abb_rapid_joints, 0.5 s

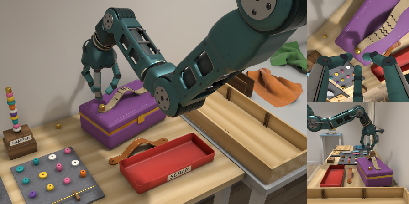R joints 18 31 82 15 -75 158, 590 -132 165, 0 0 -100, -100 -10 -1, 27, tips 0 -22 152, 19 11 152, -19 11 152. Torso joints 768. Base. Camera -95 508 754, 51 -66 -56, -78 -63 3
MoveAbsJ [17.6,30.8,81.9,15.3,-75.2,158.0], vmax, fine, tool0;
g_MoveTo 27.0;
Set_thumb [0.0,-22.3,152.0];
Set_index [18.6,10.7,152.4];
Set_middle [-18.7,10.8,152.5];
Set_torso [767.9];
Set_base [0.0,0.0,0.0];

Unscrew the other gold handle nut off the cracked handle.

MoveAbsJ [16.8,28.8,74.9,11.3,-65.2,162.7], vmax, fine, tool0;
g_MoveTo 27.4;
Set_thumb [0.0,-21.6,152.0];
Set_index [18.9,10.8,152.5];
Set_middle [-18.4,10.4,152.4];
Set_base [0.1,0.0,0.0];
